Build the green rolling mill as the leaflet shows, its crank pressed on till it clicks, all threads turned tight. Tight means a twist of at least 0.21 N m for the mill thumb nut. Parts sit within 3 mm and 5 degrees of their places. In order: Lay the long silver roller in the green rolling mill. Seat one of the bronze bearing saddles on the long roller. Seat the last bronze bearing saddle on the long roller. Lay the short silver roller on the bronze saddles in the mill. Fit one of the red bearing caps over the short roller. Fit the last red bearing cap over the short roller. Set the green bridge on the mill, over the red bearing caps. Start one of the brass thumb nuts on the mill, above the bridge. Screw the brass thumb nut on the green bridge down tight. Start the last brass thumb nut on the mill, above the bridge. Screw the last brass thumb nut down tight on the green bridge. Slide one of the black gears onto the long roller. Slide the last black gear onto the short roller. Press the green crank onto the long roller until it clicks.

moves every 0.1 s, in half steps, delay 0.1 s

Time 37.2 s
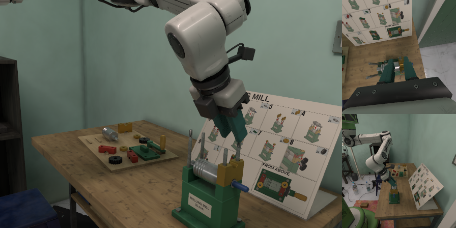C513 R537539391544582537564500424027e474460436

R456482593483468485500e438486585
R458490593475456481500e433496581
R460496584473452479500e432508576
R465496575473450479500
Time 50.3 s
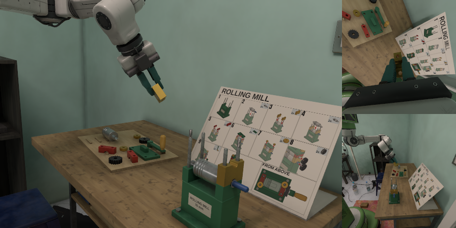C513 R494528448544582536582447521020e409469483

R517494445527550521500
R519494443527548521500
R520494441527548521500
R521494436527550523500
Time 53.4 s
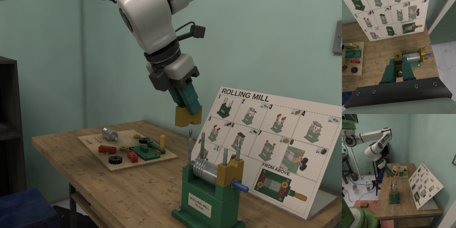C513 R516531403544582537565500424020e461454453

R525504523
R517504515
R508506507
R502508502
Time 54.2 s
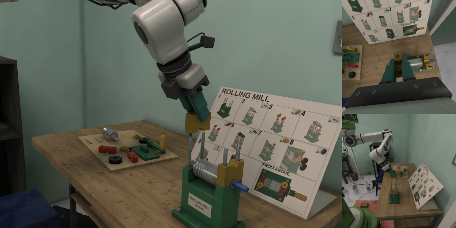C513 R521536408544582537565500424020e460458455

R500532500
R498540500e507518494
R498550500
R498556500
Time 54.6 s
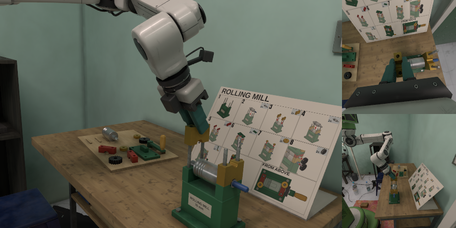C513 R521546408544582537565500424020e462463454

R498552500
R498544500
R498530500
R498520500
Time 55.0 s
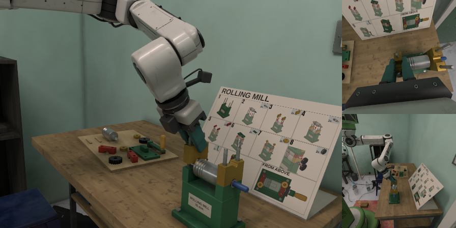C513 R521555408544582537565500424020e463469453

R498510500
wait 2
R500500500500500500510
R500500500500500500507
hold
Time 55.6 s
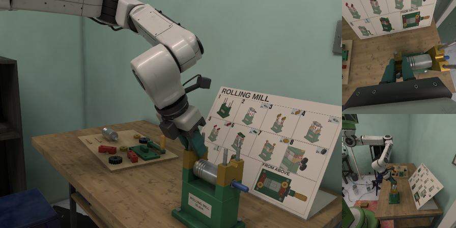C513 R521557408544582537564499423020e463471453

hold
hold
hold
R500498500
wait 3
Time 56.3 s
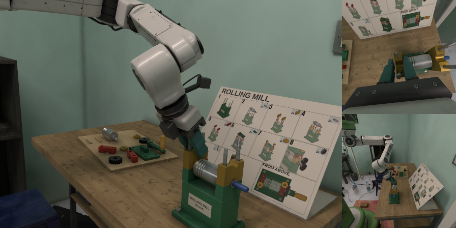C513 R521557408544582537564499424027e463471453

R500486500
R500468500
R498452500e498462500
R498442500e495456503
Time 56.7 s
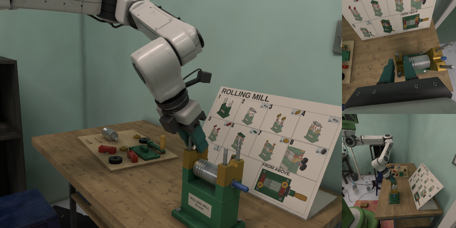C513 R521552408544582537564499424027e463470454

R498438500
R497442507
R485450528
R470460553500498500500
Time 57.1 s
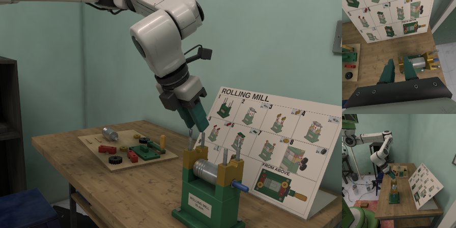C513 R520539410544582537564499423027e459459457

R455472579496492499500e425470561
R444482594491486498500e406478569
R438492605487480495500e390484570
R438498605486476493530
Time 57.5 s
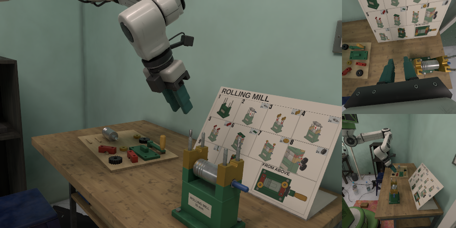C513 R509535429543583536571494430027e440454471

R439502607484474493500
R438506605484472491500
R436510605482468492500e375514539
R438514605480464494500e376512530
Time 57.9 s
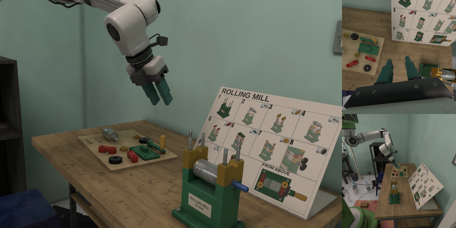C513 R496536451540585534583482448044e413456481

R436516605477462497500e383514518
R436518603475462499500e390518511
R436520601473462499500e398520503
R437524601474460501500
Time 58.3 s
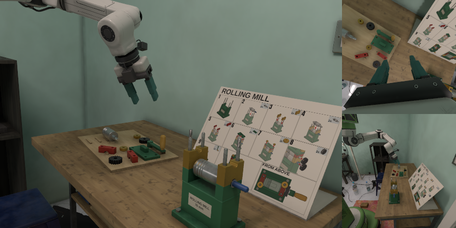C513 R484539471534589530593474472057e395458484

R437526601474458503500
R437528601475458505500
R435534600475460507500e454530495
R435536600475460509500e471526496
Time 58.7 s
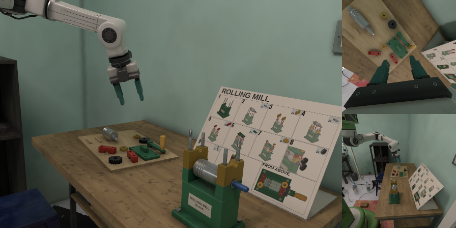C513 R470545492524595521596475507057e379465483

R437540597478462513500
R438544595479464515500
R440546592481466514500
R441554590483470516500e525540503
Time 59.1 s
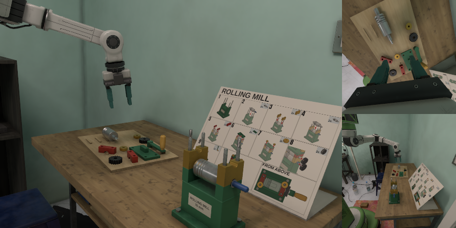C513 R457554513510599509592487536057e375472483

R444564585487474515500e535540503
R451572580490478512500e541548500
R462578561495484507500e534554497
R476574542e527550494
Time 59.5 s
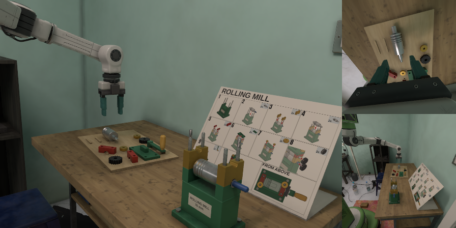C513 R446568530500600499585500553057e381482483

R488560521
R496542509
R500522502
hold
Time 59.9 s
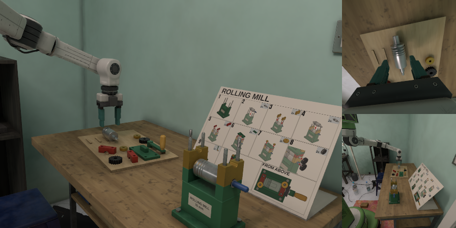C513 R443579534500600500584500554057e386491482

hold
R500498500
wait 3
R500510500
R500524500
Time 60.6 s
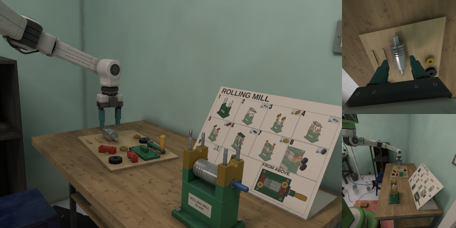C513 R443580534500600500584500554057e386491482

R500538500
R500542500500500500460
R500538500500500500460
R500526500500500500460
